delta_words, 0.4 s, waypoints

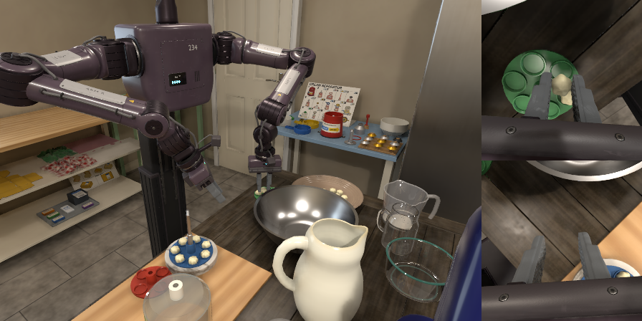R -62 463 754, 51 85 12, 24 -1 -97, 35. L 82 563 961, 0 100 0, -100 0 -7, 21. Base. Camera 618, 0 43 90, 100 0 0

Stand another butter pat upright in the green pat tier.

R right 0 tipaway 0 L down 28 away 2 cw 1 close 1 B500500500
